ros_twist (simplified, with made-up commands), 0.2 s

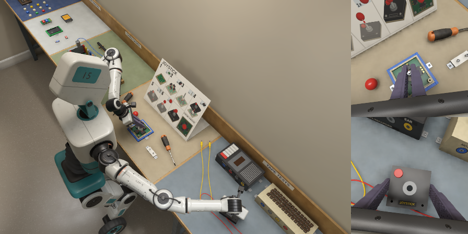R 487 -681 20, 32 12 -94, 36 -93 0, 97. L 340 -15 62, 51 -17 -84, -32 -95 0, 8. Base. Camera -99 -915 1483, 36 48 -80, 83 -55 5

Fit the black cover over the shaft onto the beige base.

right_twist: {linear: {x: 0.003, y: -0.002, z: 0.001}, angular: {x: 0.00, y: 0.00, z: 0.00}}
right_gripper: {position: 0.087}
left_twist: {linear: {x: -0.007, y: -0.008, z: 0.001}, angular: {x: -0.02, y: 0.01, z: -0.84}}
left_gripper: {position: 0.000}
cmd_vel: {linear: {x: 0.000, y: 0.000}, angular: {z: 0.00}}
